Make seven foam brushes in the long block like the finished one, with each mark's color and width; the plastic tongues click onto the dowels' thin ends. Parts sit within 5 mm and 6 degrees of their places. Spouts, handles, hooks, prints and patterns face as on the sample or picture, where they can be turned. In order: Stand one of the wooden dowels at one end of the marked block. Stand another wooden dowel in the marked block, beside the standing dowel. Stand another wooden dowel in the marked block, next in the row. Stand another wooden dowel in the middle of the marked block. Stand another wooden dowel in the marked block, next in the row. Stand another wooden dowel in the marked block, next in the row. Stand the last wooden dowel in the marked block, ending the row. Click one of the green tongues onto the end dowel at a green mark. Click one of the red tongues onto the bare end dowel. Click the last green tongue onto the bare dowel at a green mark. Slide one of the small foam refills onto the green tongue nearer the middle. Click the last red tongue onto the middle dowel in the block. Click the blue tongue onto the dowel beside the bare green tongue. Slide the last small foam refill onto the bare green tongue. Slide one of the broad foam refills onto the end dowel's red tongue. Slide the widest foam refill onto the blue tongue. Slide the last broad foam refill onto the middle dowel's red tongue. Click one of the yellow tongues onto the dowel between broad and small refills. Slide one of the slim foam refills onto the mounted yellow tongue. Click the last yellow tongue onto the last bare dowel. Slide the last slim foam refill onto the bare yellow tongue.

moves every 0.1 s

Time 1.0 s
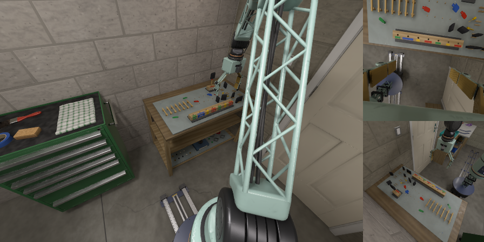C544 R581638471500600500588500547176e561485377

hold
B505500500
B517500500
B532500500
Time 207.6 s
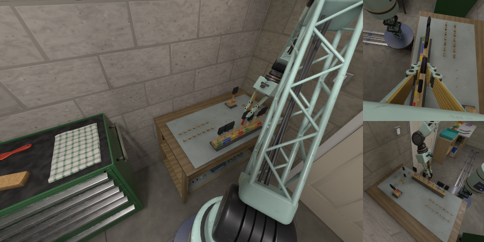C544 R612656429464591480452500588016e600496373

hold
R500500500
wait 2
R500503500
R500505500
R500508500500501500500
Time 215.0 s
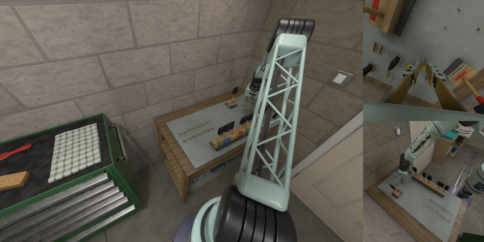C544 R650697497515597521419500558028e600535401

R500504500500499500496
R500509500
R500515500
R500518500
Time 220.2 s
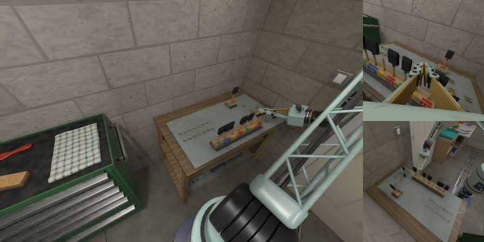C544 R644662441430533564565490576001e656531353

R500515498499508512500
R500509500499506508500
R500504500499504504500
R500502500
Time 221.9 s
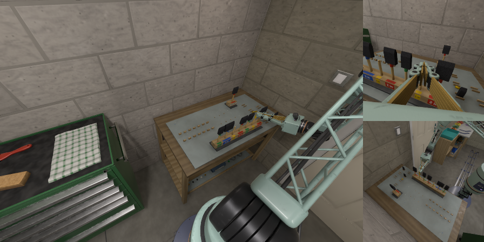C544 R644670440433524570572500569001e661542354

R500502500
R500505500
R500508500
R500508500
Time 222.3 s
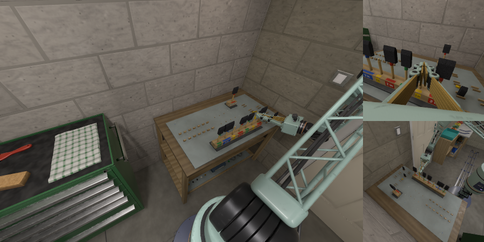C544 R644672440433524570572500569001e662543354

R501507500
R500507500
R500505500
R499501500
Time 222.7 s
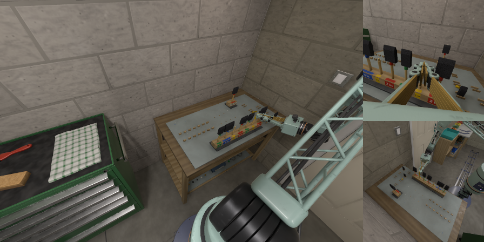C544 R644672440433523571573500569001e662545354

R499498501
R499496501
R500496500
hold
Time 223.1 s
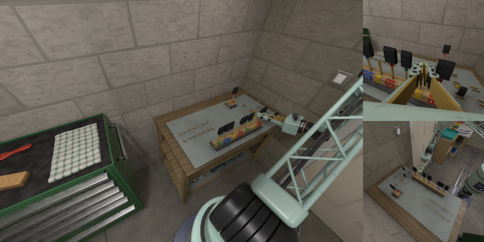C544 R644671440433524570573500569001e661542354

R500499500
hold
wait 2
R500502500500500500525
R500504500
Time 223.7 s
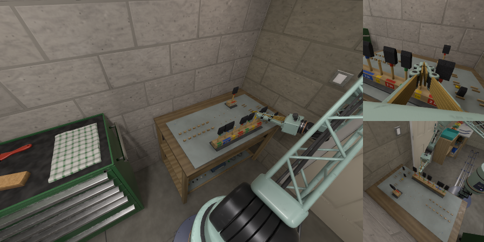C544 R644671440433524570572500569001e661542354

R500504500
hold
hold
hold
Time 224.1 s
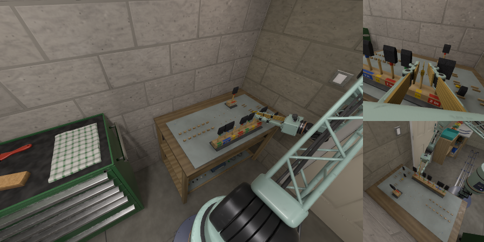C544 R644672440433524570572500569031e662543354

R501498499
R503495497
R506491494500498499500
R508485491500497496500
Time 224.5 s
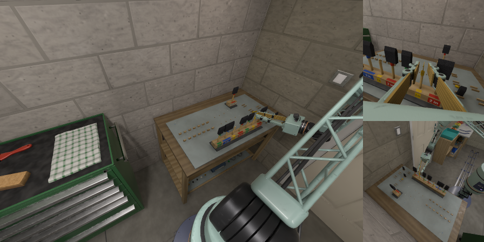C544 R645670439433524570572500569031e662542353

R508471492499493491500
R505458495498490487500
R503451500497488485500
R501452502496487485500
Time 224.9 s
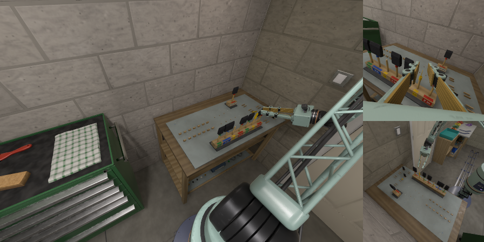C544 R648654437430537561562490578031e654524349

R503456507497487485500
R506463512497487484500
R509472517497488485500
R511479521498488485500
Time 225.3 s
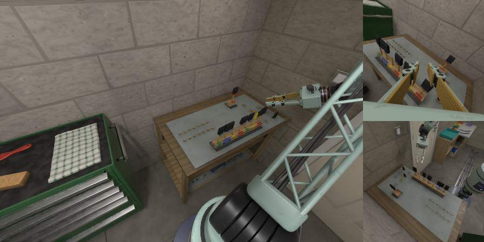C544 R650638441431556546544482588031e642509350

R514488526498488485500
R516495530498488485500
R516503532498489485500
R517510532498489485500
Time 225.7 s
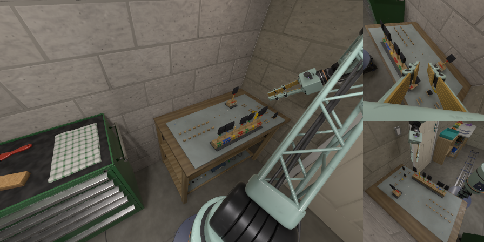C544 R656635451436570533524478595031e636512359

R516516531499489485500
R516524530499489484500
R515531528499489484500
R514537527499490484500
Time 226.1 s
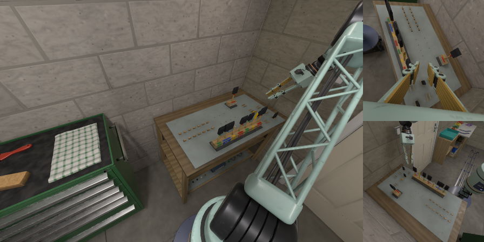C544 R664643465450585518499479598031e634523371

R513545525499490484500
R512548523499489483500
R512551523499489483500
R512551522499489483500
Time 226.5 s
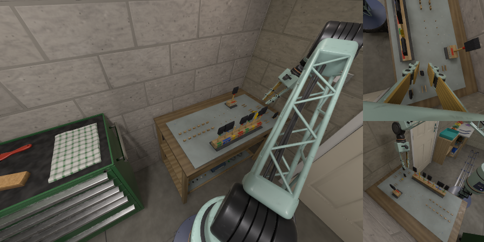C544 R670662475467594508479484596031e630537383

R512550522499489483500
R511547520499489483500
R507539513499489483500
R503529506499490484500
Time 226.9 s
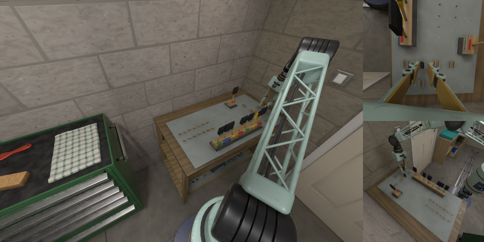C544 R674682483487599501460494592031e624549393

R500516502500492487500
R500510501500495491500
hold
R500502499500499498500
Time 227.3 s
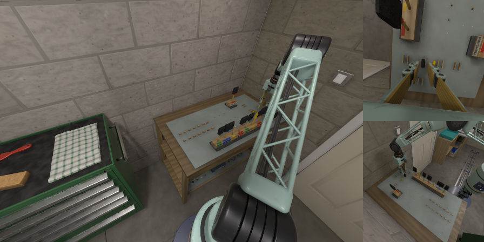C544 R674686484499600500452500588031e619547396

hold
hold
hold
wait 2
R500501499
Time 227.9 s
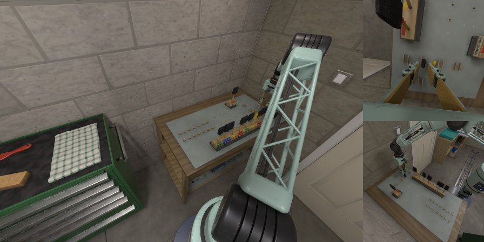C544 R675686484500600500452500588031e619546396

hold
hold
hold
R500506500
R500512500
